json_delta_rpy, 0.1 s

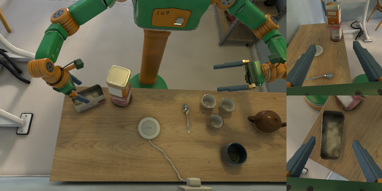R 353 -331 133, -10 26 -96, 89 46 3, 80. L 330 185 248, 1 -95 -30, -100 -1 1, 80. Camera 642 -131 819, -38 6 -92, 0 100 7

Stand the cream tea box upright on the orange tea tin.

{"right": {"position": {"x": 0.2, "y": -0.9, "z": -0.6}, "rotation": {"roll": -0.1, "pitch": 0.5, "yaw": 0.0}}}
